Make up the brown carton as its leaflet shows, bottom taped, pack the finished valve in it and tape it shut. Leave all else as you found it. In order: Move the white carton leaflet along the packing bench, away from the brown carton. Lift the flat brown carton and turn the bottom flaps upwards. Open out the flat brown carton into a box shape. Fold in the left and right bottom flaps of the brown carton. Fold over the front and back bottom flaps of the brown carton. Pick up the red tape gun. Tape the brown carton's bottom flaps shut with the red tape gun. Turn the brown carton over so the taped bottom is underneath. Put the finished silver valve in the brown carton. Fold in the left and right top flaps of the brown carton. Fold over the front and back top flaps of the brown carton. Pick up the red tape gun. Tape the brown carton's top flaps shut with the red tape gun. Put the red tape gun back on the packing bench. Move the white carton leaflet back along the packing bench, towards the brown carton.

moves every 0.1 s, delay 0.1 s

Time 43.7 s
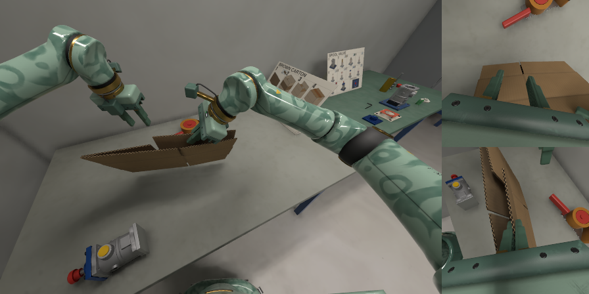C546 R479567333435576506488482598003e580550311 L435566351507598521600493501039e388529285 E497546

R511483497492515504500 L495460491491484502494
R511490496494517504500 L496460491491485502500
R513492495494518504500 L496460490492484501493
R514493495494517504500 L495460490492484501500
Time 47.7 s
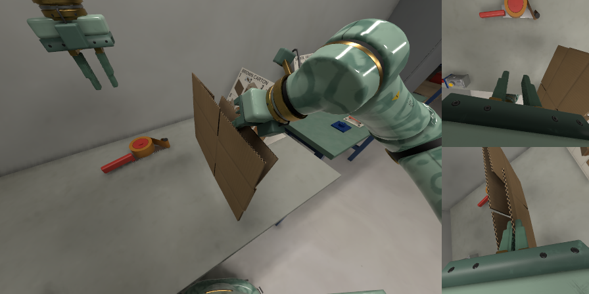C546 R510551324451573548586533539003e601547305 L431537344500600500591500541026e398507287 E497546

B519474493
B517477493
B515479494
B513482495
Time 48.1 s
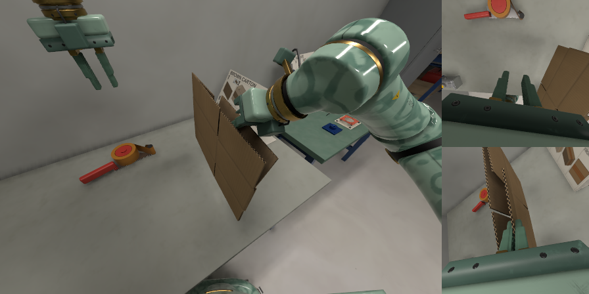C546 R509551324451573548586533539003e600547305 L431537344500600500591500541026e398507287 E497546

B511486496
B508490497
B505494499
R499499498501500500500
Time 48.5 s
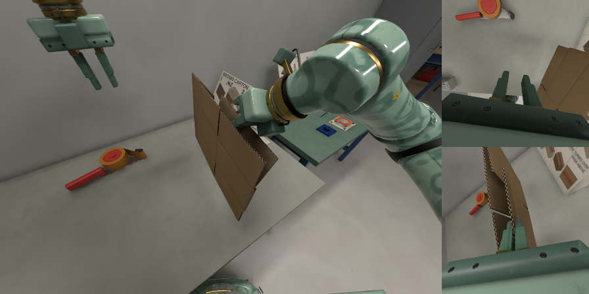C546 R509551324451573548586533539003e599547304 L431537344500600500591500541026e397507286 E497546

hold
hold
hold
hold
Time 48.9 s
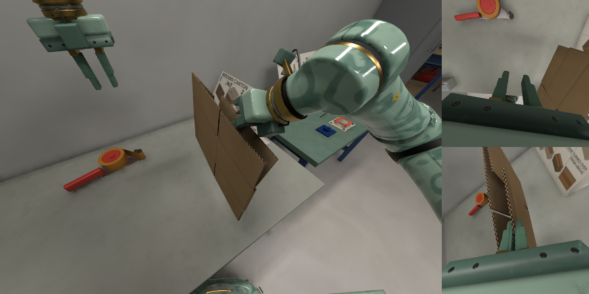C546 R510551324451573548586532539003e599547304 L431537344500600500591500541026e397507286 E497546

R498513504500500499500 L520503497500500500504
R496526508501500497500 L541507494
R497530509501499497500 L549509494
R497530509500499497500 L548509494
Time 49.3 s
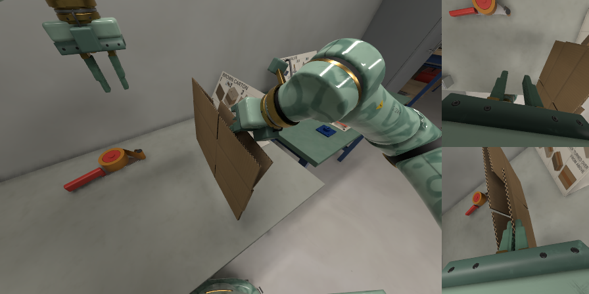C546 R508559327453574549587530539003e599551303 L443539343500600500591500541030e402509290 E497546

R496530509500500496500 L547508494500500500500
R496527508501500497500e500505498 L547509494
R498516505e503498499 L547509494
R501504501500500499500e502497500 L547509494
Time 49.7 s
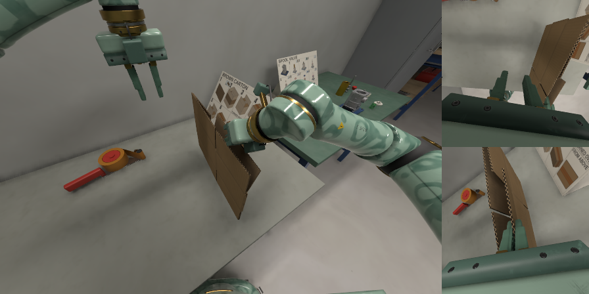C546 R507571331456576549588525540003e599554303 L464543341500600500591500541030e413512297 E497546

L545510496
L541513498
L534517502
L527518506
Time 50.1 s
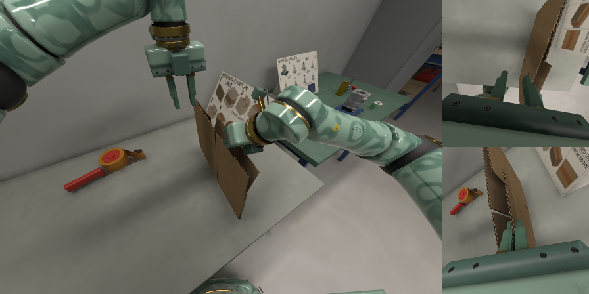C546 R507572331457576548588525540003e599554303 L483549340500600500591500541030e426516303 E497546

L523520508e522516508
L520519508
L513512505
hold
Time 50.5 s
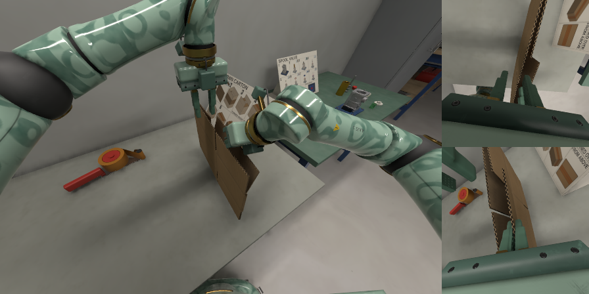C546 R507571331457576548588525540003e599554303 L492557343500600499591500541030e434521305 E497546

hold
hold
hold
L500500500
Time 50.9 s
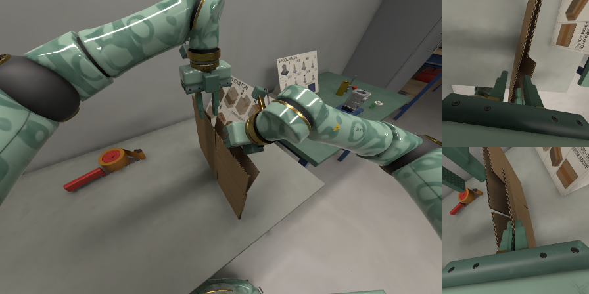C546 R507571331457576548588525540003e599554303 L493557343500600500591500541030e434521305 E497546

L500506499
L500516499
L500523500
L500526500
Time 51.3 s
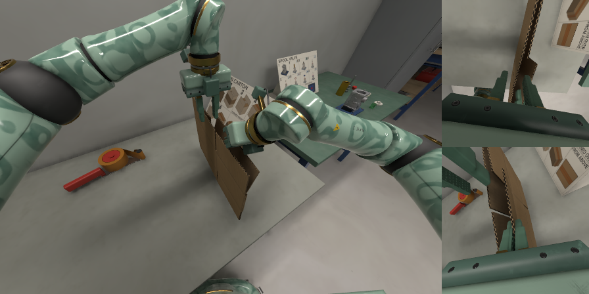C546 R507571331457576548588525540003e599554303 L493562343500600500591500541030e433525306 E497546

L500526500500500500496
L500523500
L501515500500500500485
L502506500
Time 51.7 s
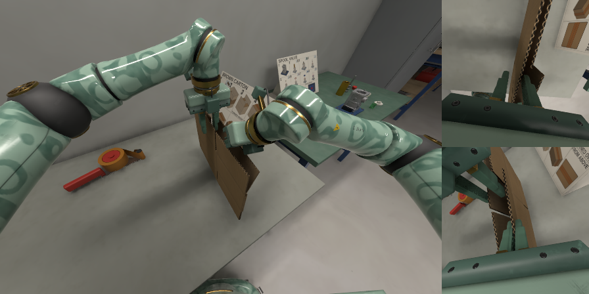C546 R507571331457576548588525540003e599554303 L493573344500600500591500541012e433532306 E497546

L502501500500500500489
L502500500
hold
hold
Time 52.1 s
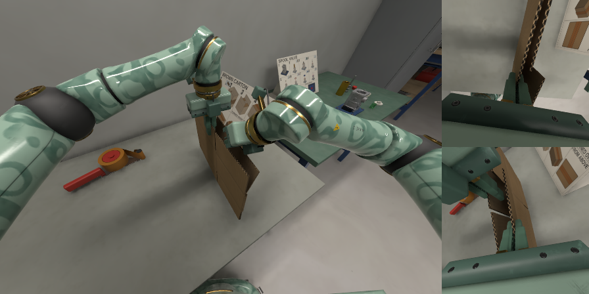C546 R507571331457576548588525540003e599554303 L494573344500600500591500541003e433532306 E497546

R504499499 L498499494
R513499500 L493499484
R521499502 L490500474
R524499505 L489500467
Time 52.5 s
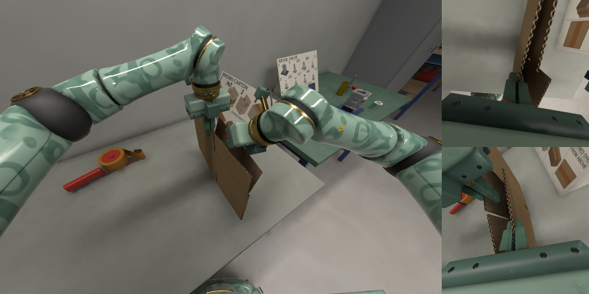C546 R511571330456576548588525541003e604554299 L492573340500600500591500542003e428533306 E497546

R524499509 L489500462e480509496
R521500512 L491500460500501501500
R516500514 L495499461
R512500516 L499499461
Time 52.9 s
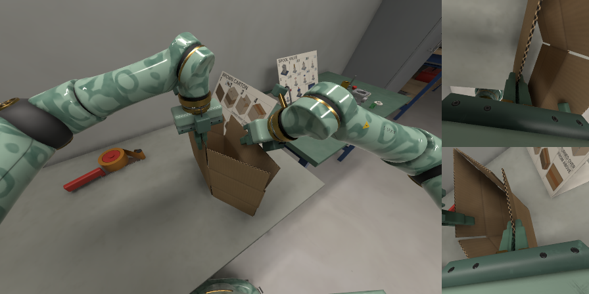C546 R520571335456576548588525541003e611554294 L487574324500600501591500542003e420536304 E497546

R508501516 L502499461
R504501516 L505499462
R501500515 L509499463e507500502
R497499514 L513500464e512499503
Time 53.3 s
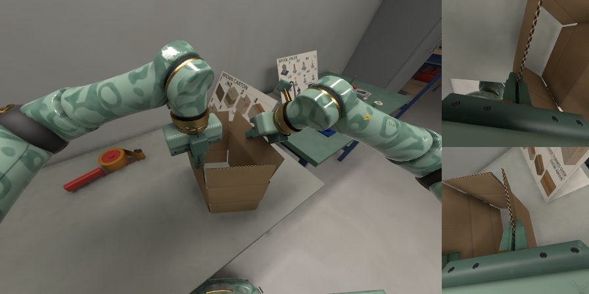C546 R523571342456576548588525541003e612554294 L489574308500600500591500542003e420538304 E497546

R494500512 L516500465e518503504
R491500510 L518499467
R488500508 L521499470
R485499507 L525500472e531496505
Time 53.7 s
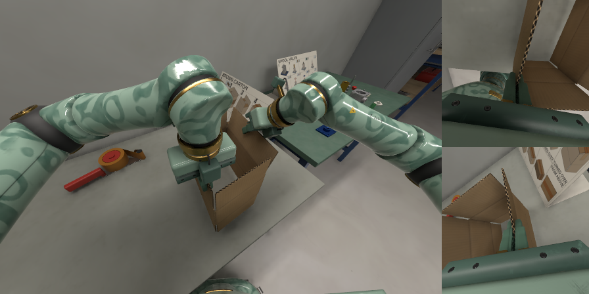C546 R520572347457576549588525540003e607555297 L496574294500600500591500542003e430540306 E497546

R481499506 L527500477
R476499507 L527499484
L516499492
R503499498 L496500500
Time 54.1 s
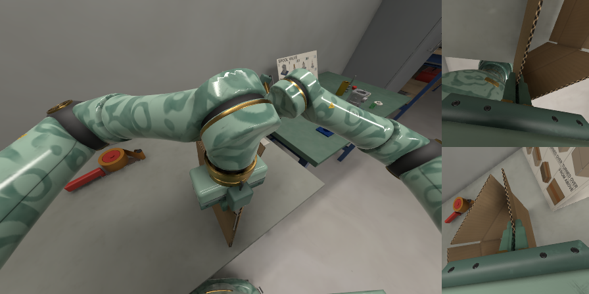C546 R511572349456576547587524542004e600554302 L507574285499600499590501543003e442538307 E497546

R519499492500503501500 L481499507
R527499484 L473499515
R527500478 L473500521
R523502475 L477501525
